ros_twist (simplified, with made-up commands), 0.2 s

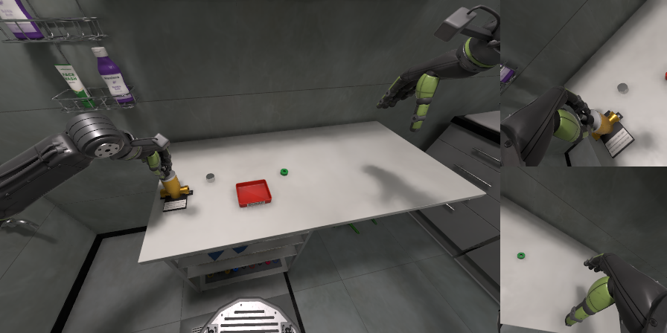R 474 -364 307, 0 0 -100, 100 0 0, 96, tips 15 -12 123, 21 106 124, 4 106 125, -13 107 122, -28 104 102. L 475 257 127, 0 0 -100, -100 1 0, 17, tips 15 -29 125, 24 -61 126, 6 -60 125, -10 -40 62, -22 -39 57. Camera 104 -2 492, 72 -1 -69, -2 -100 0

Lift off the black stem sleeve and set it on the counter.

right_twist: {linear: {x: 0.000, y: 0.000, z: 0.000}, angular: {x: 0.00, y: 0.00, z: 0.00}}
right_gripper: {position: 0.096}
right_thumb: {thumb_x: 0.000, thumb_y: 0.000, thumb_z: 0.000}
right_index: {index_x: 0.000, index_y: 0.000, index_z: 0.000}
right_middle: {middle_x: 0.000, middle_y: 0.000, middle_z: 0.000}
right_ring: {ring_x: 0.000, ring_y: 0.000, ring_z: 0.000}
right_little: {little_x: 0.000, little_y: 0.000, little_z: 0.000}
left_twist: {linear: {x: 0.000, y: -0.001, z: 0.067}, angular: {x: 0.00, y: 0.00, z: 0.00}}
left_gripper: {position: 0.002}
left_thumb: {thumb_x: 0.000, thumb_y: 0.000, thumb_z: 0.000}
left_index: {index_x: 0.000, index_y: 0.000, index_z: 0.000}
left_middle: {middle_x: 0.000, middle_y: 0.000, middle_z: 0.000}
left_ring: {ring_x: 0.000, ring_y: 0.000, ring_z: 0.000}
left_little: {little_x: 0.004, little_y: -0.005, little_z: -0.007}
